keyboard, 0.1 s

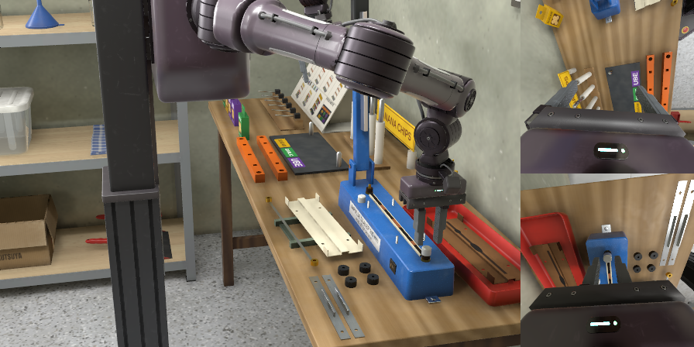R 312 613 1160, 1 100 0, -98 1 -20, 27. L 174 446 1744, 21 98 -7, -97 22 7, 110. Base. Camera 726, 0 38 92, 100 1 0

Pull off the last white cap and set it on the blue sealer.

R> f6 w1
